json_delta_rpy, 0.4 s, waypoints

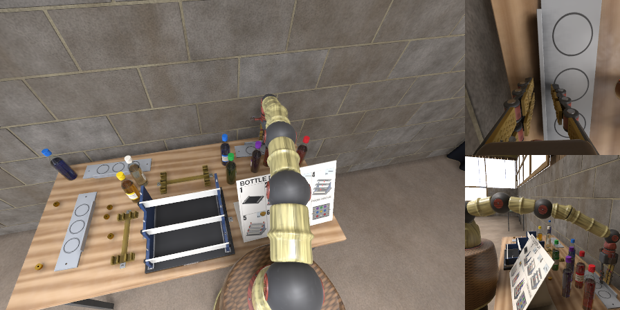R 728 -461 777, -2 1 -100, -92 38 2, 28. Base. Camera 48 147 1722, 55 -31 -78, -50 -87 0

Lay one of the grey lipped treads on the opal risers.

{"arm": {"position": {"x": 0.4, "y": -0.7, "z": -8.4}, "rotation": {"roll": -0.1, "pitch": -0.1, "yaw": 0.0}}, "base": {"forward": 0.1, "left": 0.1, "turn_left": 0.0}}
